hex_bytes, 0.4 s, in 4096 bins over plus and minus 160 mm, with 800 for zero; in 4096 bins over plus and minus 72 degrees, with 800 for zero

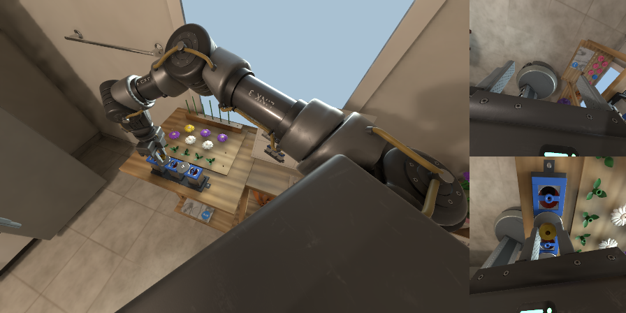R -301 518 378, 0 100 0, 11 0 99, 28. L -605 444 40, 0 100 0, 24 0 97, 110. Base. Head -34 54. Camera 646, 0 81 59, 100 0 0

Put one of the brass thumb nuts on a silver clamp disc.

7FC80384B800800800DF1800800800800800800000800800800800800
